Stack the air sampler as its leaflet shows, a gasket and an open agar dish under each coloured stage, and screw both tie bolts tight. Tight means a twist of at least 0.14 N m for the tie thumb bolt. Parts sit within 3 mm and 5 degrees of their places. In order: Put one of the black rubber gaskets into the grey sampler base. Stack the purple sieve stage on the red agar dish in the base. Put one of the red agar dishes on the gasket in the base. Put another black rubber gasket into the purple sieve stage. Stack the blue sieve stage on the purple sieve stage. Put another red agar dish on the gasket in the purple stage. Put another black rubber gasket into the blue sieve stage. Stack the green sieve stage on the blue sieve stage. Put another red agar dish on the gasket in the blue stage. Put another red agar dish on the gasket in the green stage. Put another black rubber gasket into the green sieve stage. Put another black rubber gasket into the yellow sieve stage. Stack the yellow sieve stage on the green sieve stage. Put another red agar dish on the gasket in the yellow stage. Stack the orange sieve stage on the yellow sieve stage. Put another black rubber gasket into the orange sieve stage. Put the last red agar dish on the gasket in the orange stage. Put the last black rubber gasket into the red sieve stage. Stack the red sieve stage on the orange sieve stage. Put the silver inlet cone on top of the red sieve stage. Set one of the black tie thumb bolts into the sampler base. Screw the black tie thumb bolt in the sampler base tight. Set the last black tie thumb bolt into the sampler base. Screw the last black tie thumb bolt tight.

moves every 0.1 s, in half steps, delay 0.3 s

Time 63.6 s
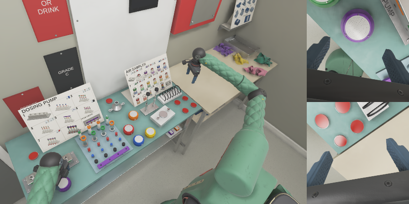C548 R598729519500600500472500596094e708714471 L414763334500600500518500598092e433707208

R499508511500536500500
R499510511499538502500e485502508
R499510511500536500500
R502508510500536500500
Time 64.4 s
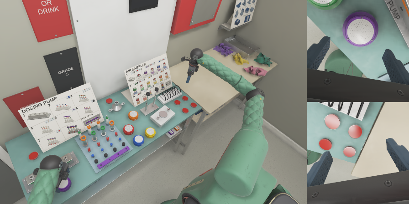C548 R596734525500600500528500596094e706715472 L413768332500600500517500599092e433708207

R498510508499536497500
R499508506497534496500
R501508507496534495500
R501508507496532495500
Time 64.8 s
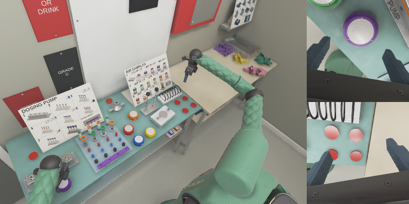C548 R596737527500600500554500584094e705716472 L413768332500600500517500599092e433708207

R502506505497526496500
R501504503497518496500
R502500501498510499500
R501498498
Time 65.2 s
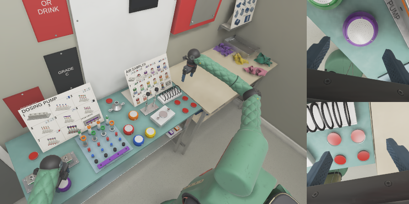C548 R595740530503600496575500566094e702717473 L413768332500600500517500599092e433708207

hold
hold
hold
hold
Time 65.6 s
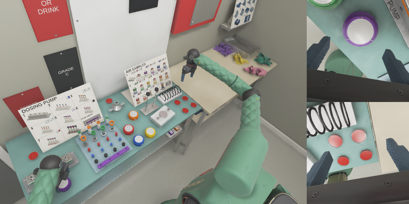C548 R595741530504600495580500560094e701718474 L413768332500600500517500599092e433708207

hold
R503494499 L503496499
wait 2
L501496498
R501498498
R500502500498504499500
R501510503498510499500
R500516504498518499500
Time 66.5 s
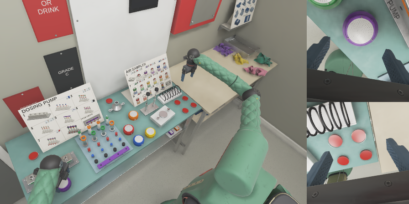C548 R596740530504600495580500561094e701718474 L413767332500600500517500599092e433708207

R500518504496526498500
R500516504495532497500
R500516504493536496500
R501514503493538496500
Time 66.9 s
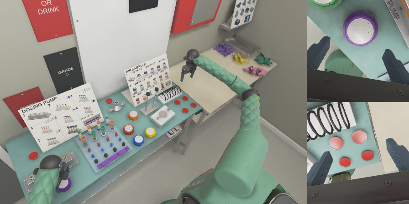C548 R595743531504600493584500554094e700719474 L413767332500600500517500599092e433708207

R501514503495538497500
R500512504494536499500
R498514504494536499500e486504506
R497514501493536501500 Le492494511
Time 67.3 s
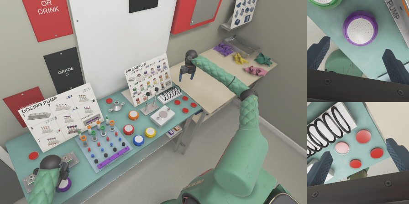C548 R595746532504599488594500534094e698721475 L413767332500600500517500599092e433708207

R499512502493536501500
R498512504491536500500
R496514503490536502500
R496514503492534503500
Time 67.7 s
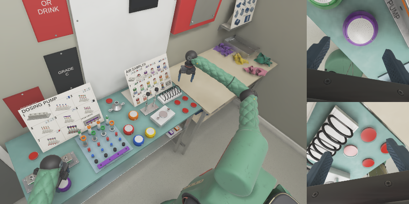C548 R594750533500598481600500502094e698721475 L413767332500600500517500599092e433707207

R498510504491534504500
R496510503488534505500
R497512501486534506500
R496510503485532508500
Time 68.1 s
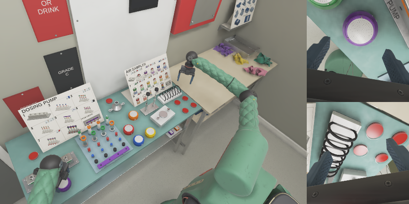C548 R594754534495597476598500478094e698723474 L413767332500600500517500599092e433707207

R496510503484532510500
R495512502486532510500
R494510503485532512500
R495510504486530513500
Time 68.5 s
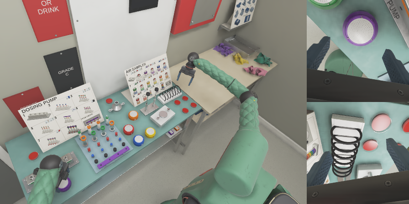C548 R592757535482593468587500451094e700725473 L413767332500600500517500599092e433707207

R495510504486530513500
R495510504489524512500
R495512504493516510500
R498510504497510505500
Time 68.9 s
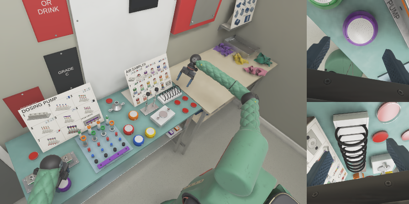C548 R591760536466587464573500431094e703727471 L413767332500600500517500599092e433707207

R499502502499504502500
hold
hold
hold
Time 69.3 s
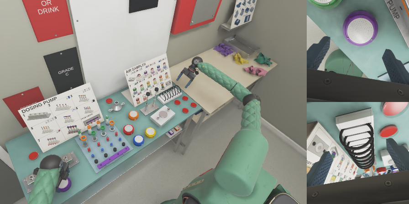C548 R590763538456582464562500422094e706728470 L413767332500600500517500599092e433707207

hold
R497518494 L494512499
R490540488 L487530502
R483552485 L485548503
R482554484 L487558504
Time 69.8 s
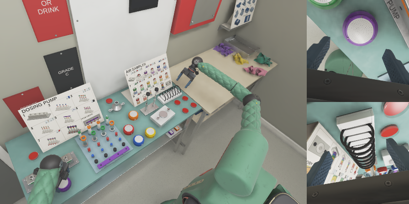C548 R590763538455582464562500422094e706728470 L413767332500600501517500599092e433707207

R485540485 L493554501
R491522491502500501477 L498542499500500500500
R497506494 L502528496
R500500496 L501516498
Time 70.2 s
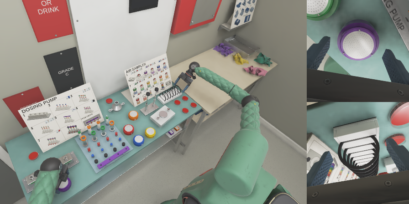C548 R586775535456582464562499422094e705732469 L410779333500600500517500599092e432709209

L501506498
hold
L501498498500500500476
hold
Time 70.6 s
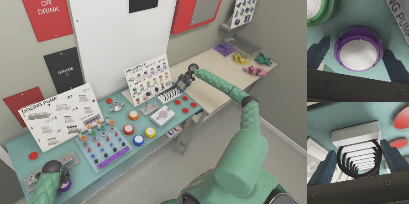C548 R585777534455582465562500422075e705733469 L410785333500600500517500599092e432710210

L501498498
hold
hold
hold
hold
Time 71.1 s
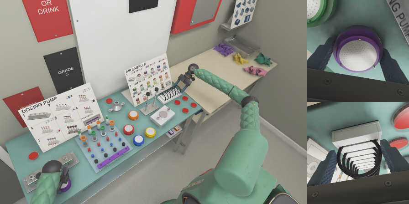C548 R585778534455582465562500422075e705733469 L410785333500600500517500599076e432710210

hold
R501482498 L502484501
R503464499 L504466505500504500500
R511442497503498495500 L512444511500514500500
R517424493508496489500 L521424520500524500500
R521410486515492483500 L529410531500530500500
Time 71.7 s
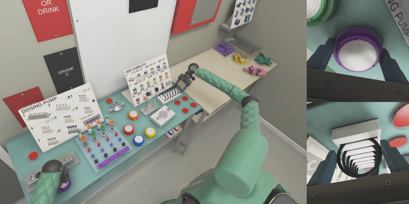C548 R585775534455582465562500422075e705732469 L410783334500600500517500599075e432710210

R521402477521490477500 L536408539500532500500
R514402464523490474500 L545412548500536500500e474486554
R504412453523490474500 L552424552500538500500e471484564
R494426443523490474500 L556434556500538500500
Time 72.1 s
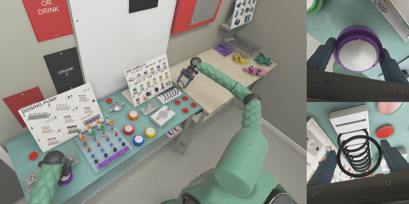C548 R589759532465589470566501424075e706727470 L415766339500600500536500593075e430708212

R486442436525490474500 L563448557500536500500
R478452430525488474500 L565458561501536498500
R474464424526488475500 L569468563501538498500
R472476424526490475500e455490522 L570478561500538500500
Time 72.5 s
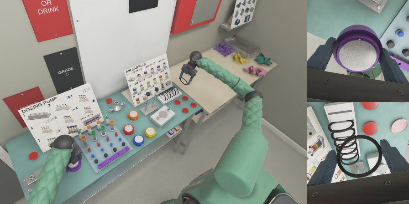C548 R589741522485598486571500430075e706720471 L426751351500600500560500580075e425705223

R468482427525490477500e457470523 L568486560500536500500
R463488424527488478500e451450524 L570492561500538500500
R464494427527488478500 L569496558500538500500
R463504429527490478500 L567494558503536499500
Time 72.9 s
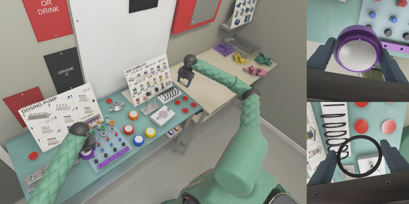C548 R583735506505600506577500436075e700717474 L441745366500600500581500559075e420705239

R461514428527490478500e435434525 L568494560503536499500e489498594
R457522430529490479500e430386522 L568494560500538500500
R457528428533488479500e410384521 L566492555500536500500
R453544426536488478500e388396520 L564492554500536500500
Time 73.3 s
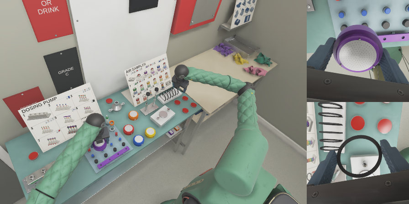C548 R574735490519594528582500443075e689710479 L456745379500600500594500534075e417705258

R450554431536488478500e374402517 L565494557500538500500
R454564449530488482500e367424509 L563496556503536499500
R457570457529488484500e352432502 L567494558503536499500
R463574463528490485500e345438494 L565492557500536500500
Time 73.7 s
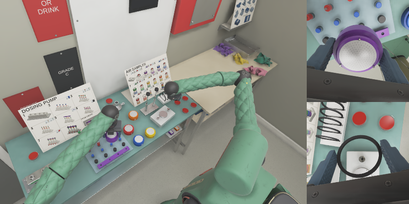C548 R565743477529581551586501449075e673689483 L470744393500600499600500506075e416703277

R468570470524492488500e361476493 L558494548500532500500
R474558477518494491500e395512497 L548494538502526501500
R483538485509496496500 L532494526502518501500
R494518490 L519496512
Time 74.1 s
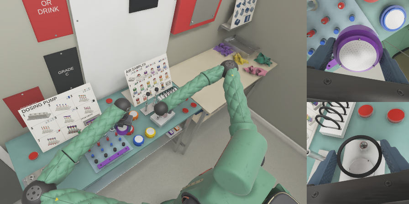C548 R556760468534563570590500456075e643673483 L484744406500600500598500478075e418703297

hold
L502496496
hold
hold
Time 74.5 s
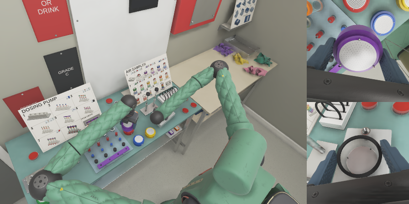C548 R553767466534558574591500459075e628675483 L490744411500600500595500468075e420703307

hold
R500512500503500499500
R502526501505500498500
R503526499505500498500
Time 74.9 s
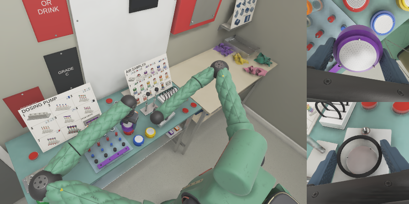C548 R553767466534558574591500459075e628675483 L490744410500600500595500468075e420703307

R504520497
R503516499
R501514498
R502508496
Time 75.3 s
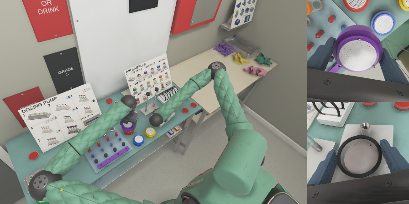C548 R553772466535555576591500459075e625678483 L490744410500600500595500468075e420703307

R501502498500500500514
R501500498500500500513
hold
hold
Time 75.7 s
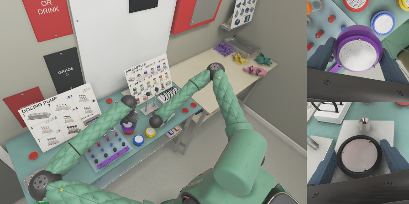C548 R553775466535555576591500459075e624680484 L490744410500600500595500468075e420703307

hold
hold
R501482498e496490498
R501466498499498502500e506480497
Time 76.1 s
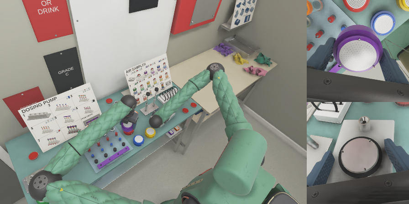C548 R553775466535555576591500459088e624680484 L490744410500600500595500468075e420703307

R499450497494494503500e528472499
R499440497486486506482e550468499
R501430498480480508500e570458496
R504424500477478509500
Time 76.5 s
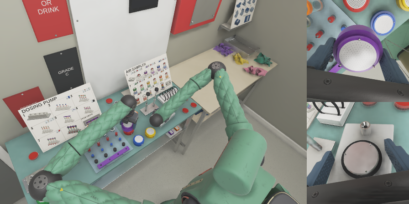C548 R552772466534555576591500459088e625678483 L490744410500600500595500468075e420703307

R507426504477476506500
R511428506475474505500
R517436507475474505500e603488488
R524440510476476503500e602494486
